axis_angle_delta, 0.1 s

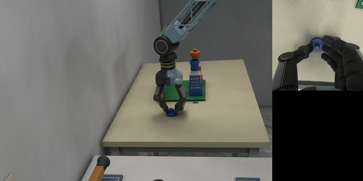R 796 318 838, -1 0 -100, -92 -40 1, 25, tips 0 -25 176, 30 23 178, 0 23 178, -30 23 178. Base. Camera 141 1547 1465, 52 -77 -36, -85 -52 -10

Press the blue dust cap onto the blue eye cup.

position: 0.0 0.1 0.0; rotation: 0.44 -0.87 0.22 0.2; gripper: 2.5; thumb: 0.0 -0.1 0.0; index: 0.0 0.0 -0.1; middle: 0.0 0.0 0.0; ring: 0.0 0.0 0.0
base: 0.0 0.0 0.0
